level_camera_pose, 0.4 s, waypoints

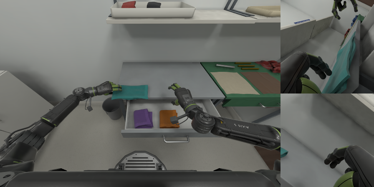R 188 428 347, -12 76 64, -13 -65 75, 72, tips 15 3 124, 24 90 125, 7 90 125, -10 40 66, -21 39 59. L -163 497 442, 55 66 51, -77 64 0, 45, tips 15 -19 124, 24 -78 125, 7 -79 125, -10 -40 66, -22 -39 59. Base. Head 0 50. Camera 1279, 0 76 64, 100 0 0
R547607337488576564487435575072t500500500i500500500m500500500r500500500l500500500 L459624360555566551423564500045t500500500i500500500m500500500r500500500l500500500 B500500500 E500500

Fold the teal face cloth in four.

R547607337488576564487435575073i500501500 L458623361555566551423564500033t500495500i500508500m500509500r500500501l500500501
